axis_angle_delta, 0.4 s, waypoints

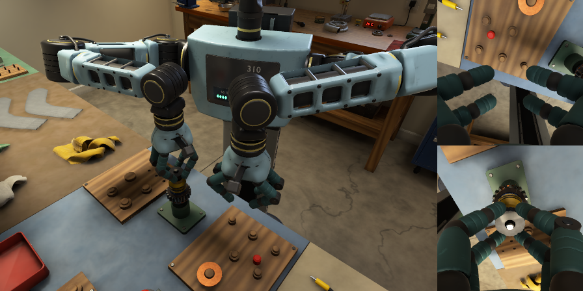R 372 -82 1018, 0 0 -100, 78 -62 0, 10, tips 20 -12 130, 19 14 130, -19 12 130, -19 -13 130. L 427 95 1042, 0 0 -100, -2 -100 0, 29, tips 19 23 109, 19 -23 109, -19 -23 109, -19 23 109. Base. Camera 794 169 1467, -75 -26 -61, -32 95 0

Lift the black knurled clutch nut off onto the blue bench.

right position: 0.0 0.1 0.3; rotation: 0.00 0.00 1.00 62.6; gripper: 0.0; thumb: -0.1 1.0 -0.5; index: 0.0 -1.6 -0.7; middle: 0.0 -1.7 -0.8; ring: 0.0 1.5 -0.6
left position: 0.0 0.0 0.0; thumb: 0.0 0.0 0.0; index: 0.0 0.0 0.1; middle: 0.0 0.0 0.1; ring: 0.0 0.0 0.1
base: 0.0 0.0 0.0
